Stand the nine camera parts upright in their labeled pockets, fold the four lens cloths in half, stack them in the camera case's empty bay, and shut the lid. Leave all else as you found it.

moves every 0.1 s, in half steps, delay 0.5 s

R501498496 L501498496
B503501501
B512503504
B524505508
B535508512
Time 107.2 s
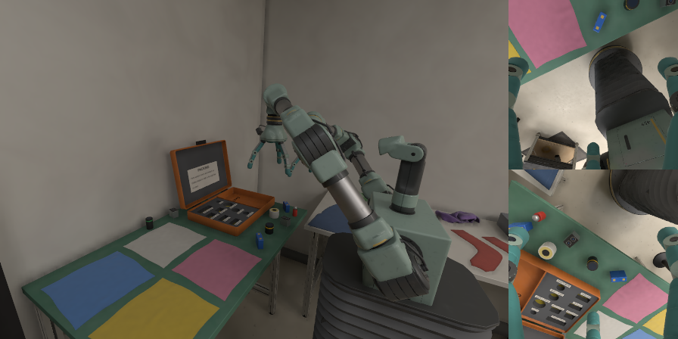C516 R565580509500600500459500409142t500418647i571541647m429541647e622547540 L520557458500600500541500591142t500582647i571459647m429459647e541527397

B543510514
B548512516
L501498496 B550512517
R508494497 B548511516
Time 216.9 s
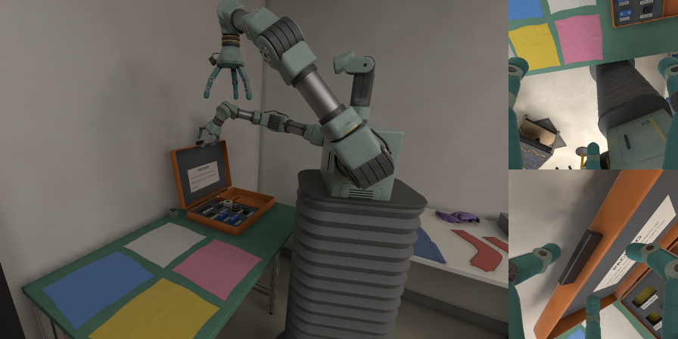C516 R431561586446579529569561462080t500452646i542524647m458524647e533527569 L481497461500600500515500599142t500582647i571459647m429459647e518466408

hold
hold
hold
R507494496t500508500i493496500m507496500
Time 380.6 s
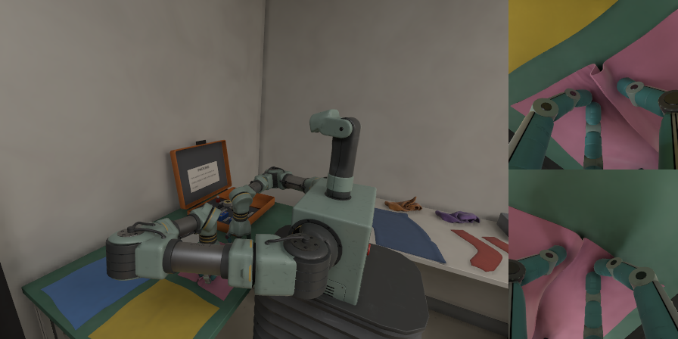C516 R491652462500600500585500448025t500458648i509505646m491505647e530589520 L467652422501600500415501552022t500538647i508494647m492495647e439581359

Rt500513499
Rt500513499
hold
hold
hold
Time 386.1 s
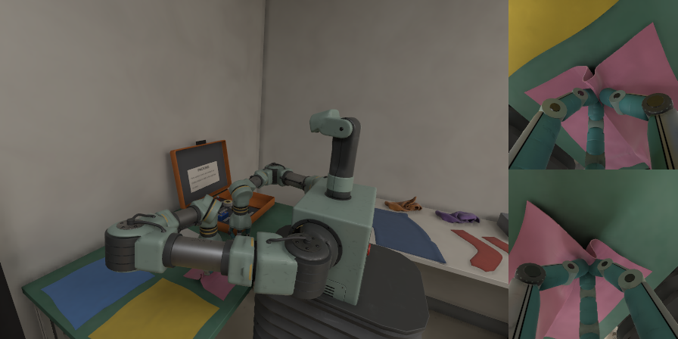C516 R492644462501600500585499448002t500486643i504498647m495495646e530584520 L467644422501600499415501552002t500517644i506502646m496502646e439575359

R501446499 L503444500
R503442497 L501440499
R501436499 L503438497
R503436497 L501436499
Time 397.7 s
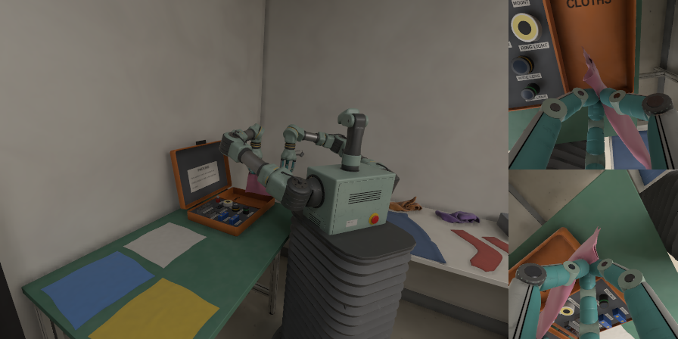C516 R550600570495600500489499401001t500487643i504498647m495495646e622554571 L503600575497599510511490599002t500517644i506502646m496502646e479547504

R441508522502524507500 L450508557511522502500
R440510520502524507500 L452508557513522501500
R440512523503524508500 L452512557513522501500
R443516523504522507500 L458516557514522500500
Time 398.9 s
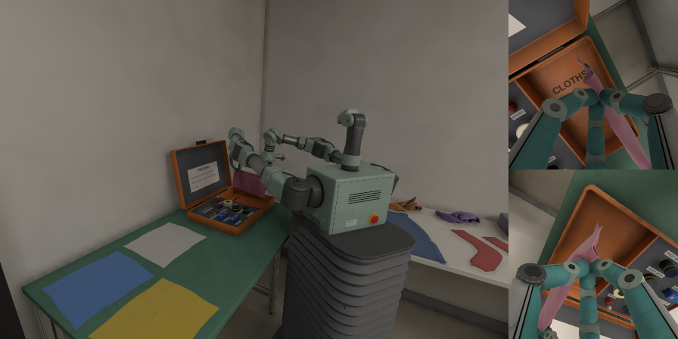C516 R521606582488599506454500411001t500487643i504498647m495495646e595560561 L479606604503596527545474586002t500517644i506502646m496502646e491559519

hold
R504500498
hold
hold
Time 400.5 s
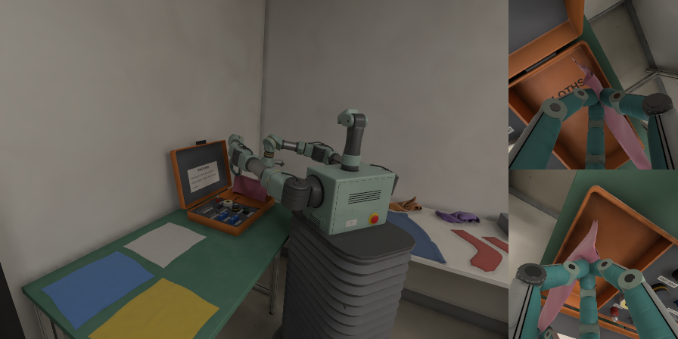C516 R520615585488599507452500412001t500487643i504498647m495495646e596565563 L479615607505595530546471584002t500517644i506502646m496502646e490564520

hold
R507498498 L506502497
R508498500 L507508498
R509500503 L510514501
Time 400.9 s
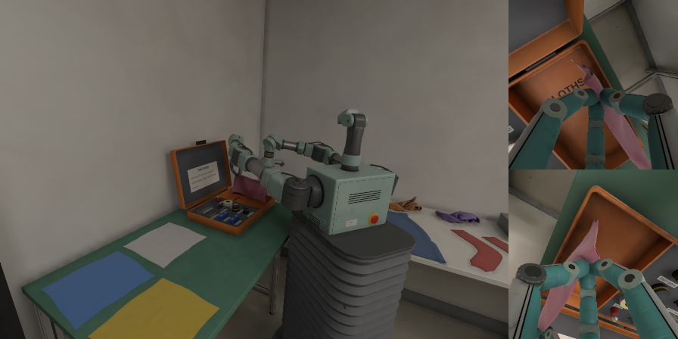C516 R521615585488599507452500412001t500487643i504498647m495495646e596565563 L479615607505595530546471584002t500517644i506502646m496502646e490564519

R510500504 L510516501
R509504503 L510520501
R508508500 L507524496
R501518493 L504528490
R498524487 L498530482
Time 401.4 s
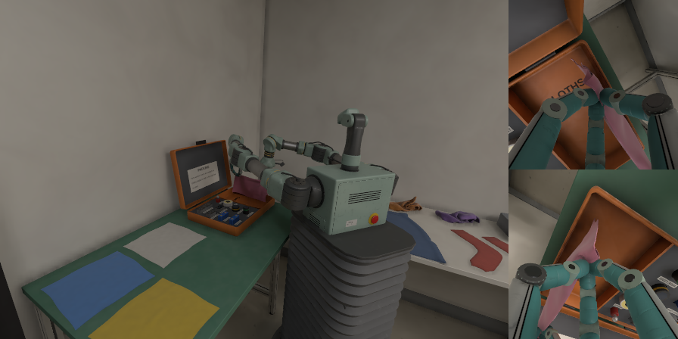C516 R521615585488599507452500412001t500487643i504498647m495495646e596565563 L479615607505595530546471584002t500517644i506502646m496502646e490564520

R492528479 L494528478499500501500
R491526475 L492526473
R491526472 L492524473496500502500
R491524472 L491524472496500502500
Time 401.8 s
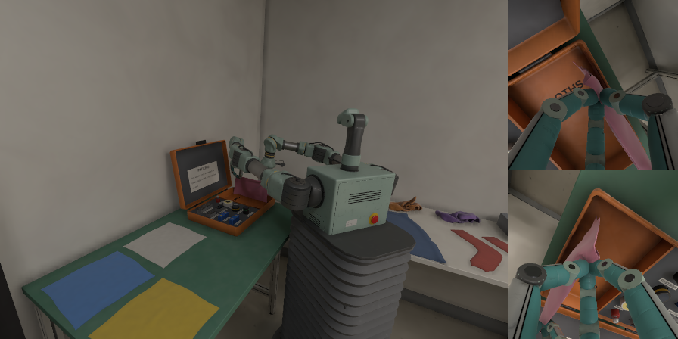C516 R522616586488599507452500412001t500487643i504498647m495495646e597566564 L480619608505595530546471584002t500517644i506502646m496502646e490567520

R491524472 L492522471494500503500
R489524473 L491522472494500503500
R491524472 L491522472494500503500
R491524472e483528492 L491522472494500503500
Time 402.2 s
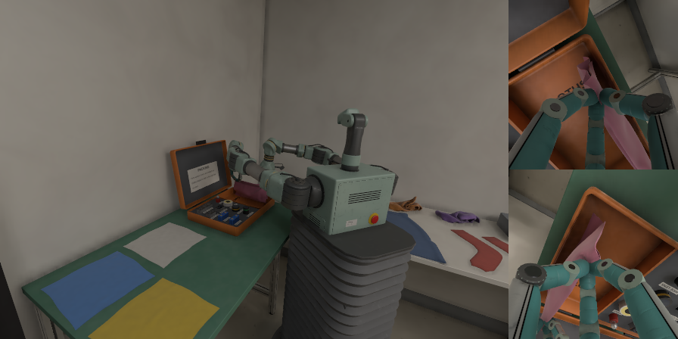C516 R521620584488599507452500412001t500487643i504498647m495495646e596569564 L479624606505595530546471584002t500517644i506502646m496502646e486569517

R491522472 L491522472
R489522471 L491520472494500503500
R489520471 L489520471494500503500
R488520469 L491518472494500503500
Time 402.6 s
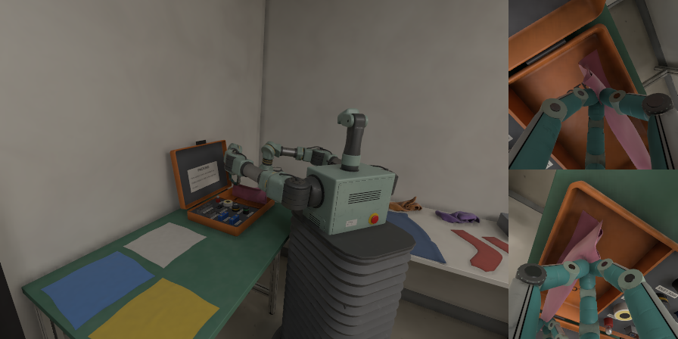C516 R518625579488599507452500412001t500487643i504498647m495495646e595572563 L477629602503596527547475585002t500517644i506502646m496502646e482570515

R489520471 L491520472494500503500
R486520471 L491518472496500504500
R489520471 L489520471494500503500
R488520469 L491518472494500503500
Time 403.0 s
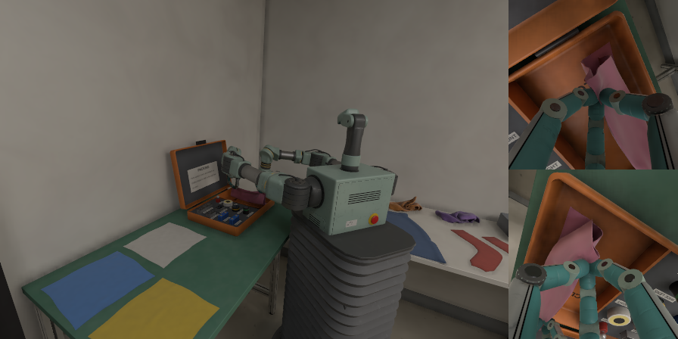C516 R516629575488599507452500412001t500487643i504498647m495495646e593576562 L475633598502597525547477585002t500517644i506502646m496502646e479572512

R488520469 L489518473494500503500
R488520469 L489516473
R489518473 L491514475497500503500
R491516475 L492512476497500503500
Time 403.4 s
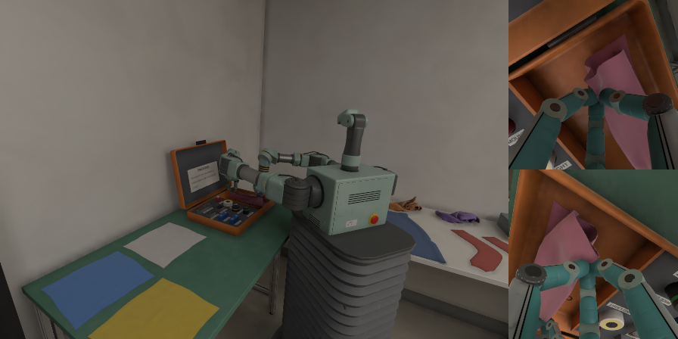C516 R513633570488599507452500412001t500487643i504498647m495495646e591578561 L472637593500598521547481586002t500517644i506502646m496502646e477573509

R494512478 L494510480496500502500
R494510480 L497508483496500502500
R495506485 L498506487
R498504487 L500504489
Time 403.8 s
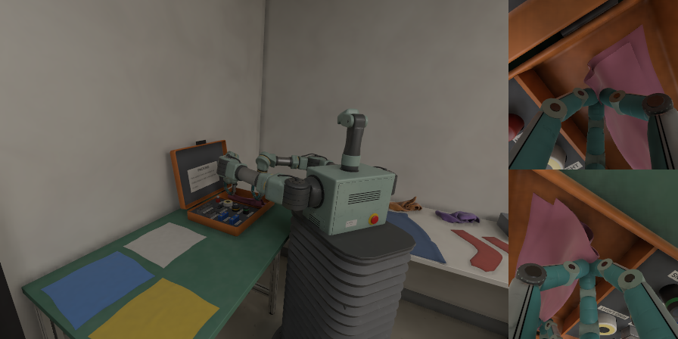C516 R510637565488599507452500412001t500487643i504498647m495495646e588581559 L470641589498598518548485587002t500517644i506502646m496502646e474574507

R500502492
hold
hold
hold
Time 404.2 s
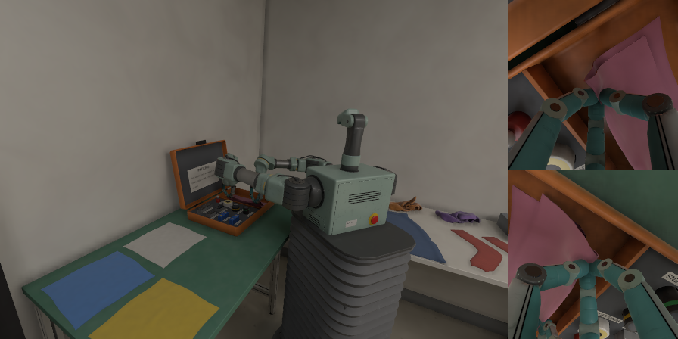C516 R509640562488599507452500412001t500487643i504498647m495495646e586583557 L468643586497599517548487587002t500517644i506502646m496502646e473575505

hold
hold
L503496500
L501496501
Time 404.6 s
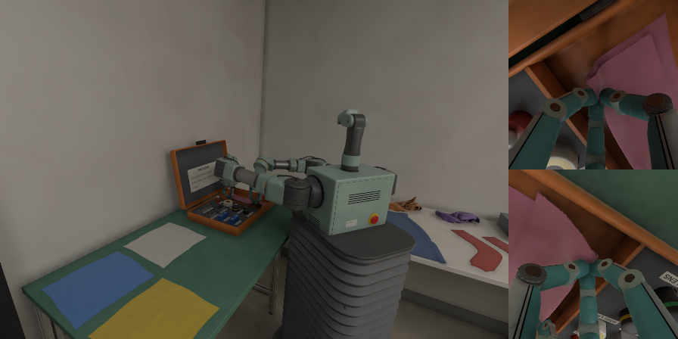C516 R508641560488599507452500412001t500487643i504498647m495495646e586584557 L468644584497599516548488587002t500517644i506502646m496502646e472575504

L501496501
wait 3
Rt500512494i471487477 Li472512478
Rt500510496i477491483m523494483 Lt500487494i477509483m521508484
Rt500504500i493500493m508502493 Lt500493499i493500494m506500494
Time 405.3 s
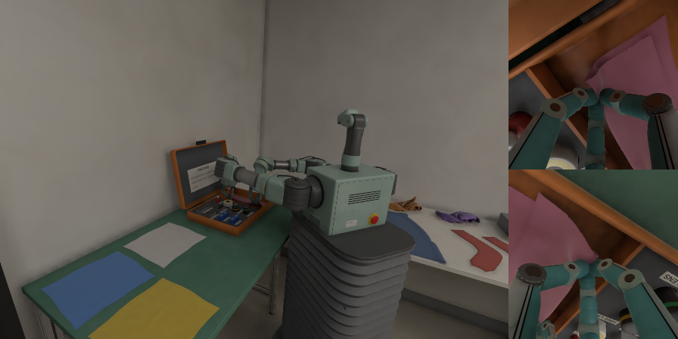C516 R508641560488599507452500412001t500487643i504498647m495495646e586584557 L467644585497599516548487587002t500517644i506502646m496502646e472575505

Rt500498503i507508499m494510499 Lt500498502i506493499m493492500
Rt500496503i510510500m492511500 Lt500500503i509491500m490491501
Rt500496503 Li509492500m490492501
Li505495501m494496501
Rm499502501 Li501498501
Lm500501501
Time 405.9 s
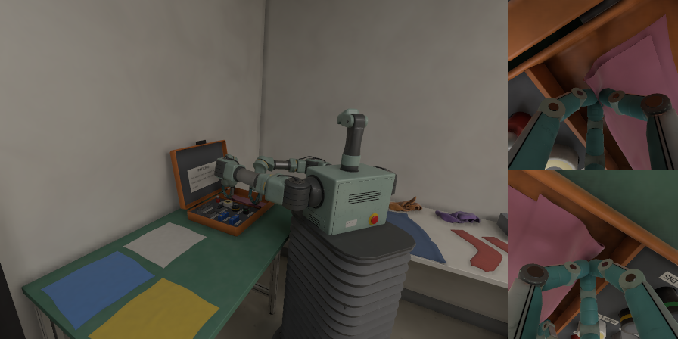C516 R508641560488599507452500412000t500488643i504500646m493498646e586584557 L467644585497599516548487587002t500515644i507500646m495499646e472575505

Lm501501500
hold
hold
R504496501t500505500i496498500m504498500 L504496501t500494500i496503500m505503500
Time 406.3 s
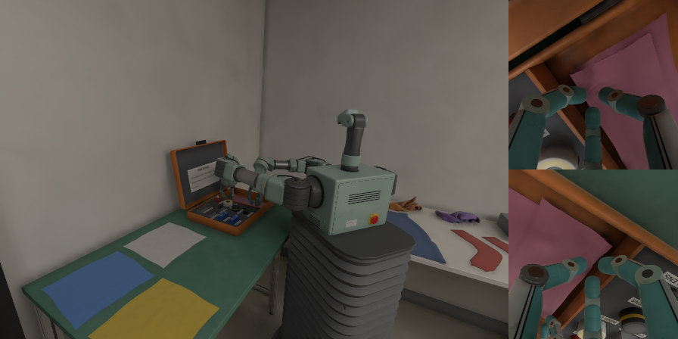C516 R508641560488599507452500412016t500484647i514508646m486508646e586584557 L467644585497599516548487587017t500516647i515491647m485491646e472575505

R506498505501502499500 L506496505m504502500
R507498510t500505500i496498500m504497500 L509496511503500500500i495503500m504502500
R509498514503500497500t500503499i497498499m504498499 L510498515t500495497i493504497m506503497
R511498518504500496500t500508496i491494495m510494494 L513498521504500498500t500499500i498501500m502501500
R511500524505500494500t500502499i498498499m503498499 L515498525504500496500t500501500
R512500528507500493500t500505498i495497497m506497497 L518498531504500496500
R514500532508500491500t500501500i499500500m501499500 L521496536507500496500
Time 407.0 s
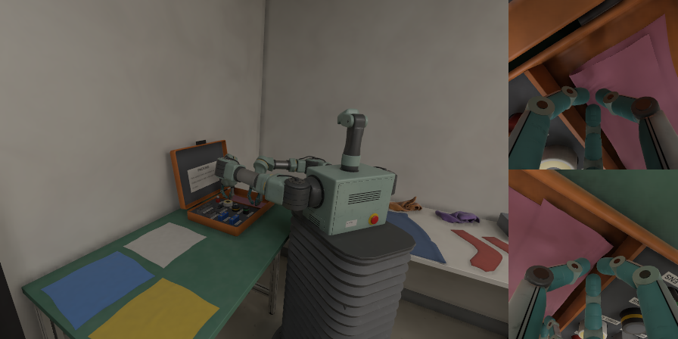C516 R508641561488599507452501412009t500488647i511507646m489506647e586584557 L467644585497599516548487587008t500511647i511494647m489494647e473575505

R514500535508500491500t500498501i501501501m498501501 L523496537507500496500
R515502536508500491500i501501502 L523496537507500496500
R515502536508500491500 L521498539507500496500
R515504536508502491500 L521500539507502496500
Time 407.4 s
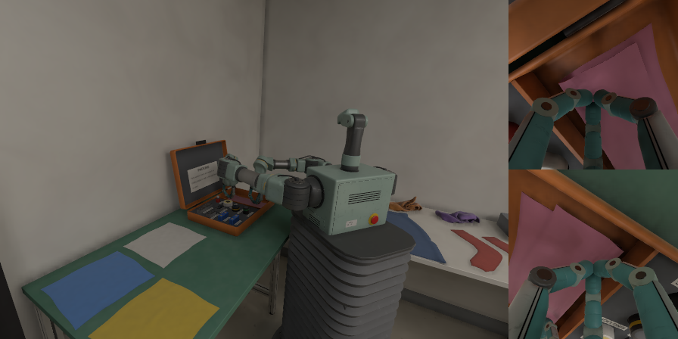C516 R509641564491599509452503413000t500492645i507504645m493504645e585583557 L469644589498598518548485587003t500509647i508495647m492495646e475576508

R515510533508502491500 L521504536
R514518529507500493500 L517510529506500497500
R511524521 L513516518
R508526512503500497500 L509520508
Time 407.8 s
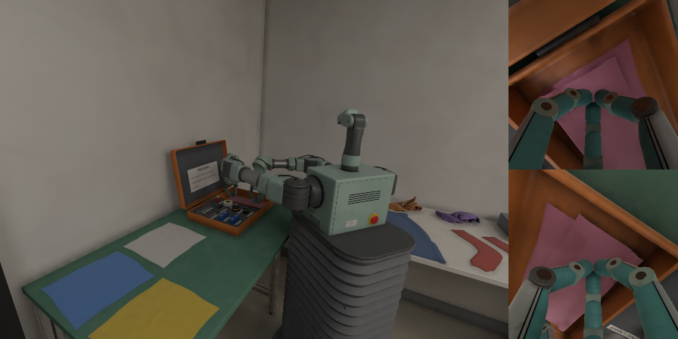C516 R511642571496599514452510413003t500490646i508505646m492504646e584581556 L472644596502598521547480586004t500510647i509495647m492495647e479578513

R506524503 L506516500
R504520498 L506514497
R503512497 L504508496501500501500
R503506497 L505504494
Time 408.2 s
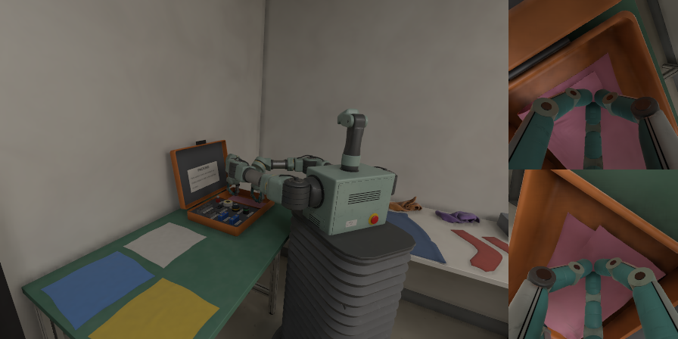C516 R513645577501598518452516414003t500490646i508505647m492505646e582581554 L475646603504597524547477585004t500510647i509495647m492495647e486580519

R504502498 L505500494
hold
hold
hold
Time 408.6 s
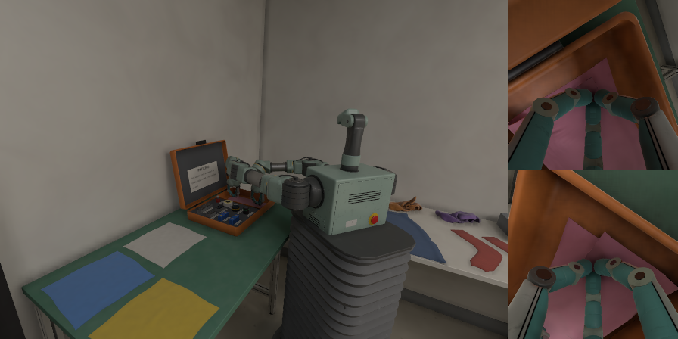C516 R514649578503598518453517414003t500490646i508505647m492505646e582584553 L476649604504597525547476585004t500510647i509495647m492495647e488583520

Lm499500500
Ri501500499
L504496493
Ri501500500
L504496493
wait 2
